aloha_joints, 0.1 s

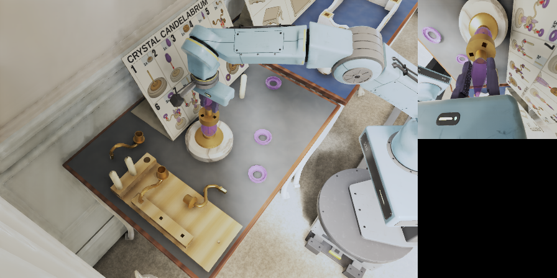R joints -2 50 -15 50 -18 98 86, 716 -45 185, 0 0 -100, 82 -58 0, 27. Torso joints 424. Camera 708 526 878, 0 -55 -84, -100 1 -1
[-0.037, 0.869, -0.268, 0.877, -0.312, 1.703, 1.495, 0.38, 0.424]

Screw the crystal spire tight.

[-0.037, 0.866, -0.264, 0.884, -0.307, 1.696, 1.492, 0.53, 0.424]
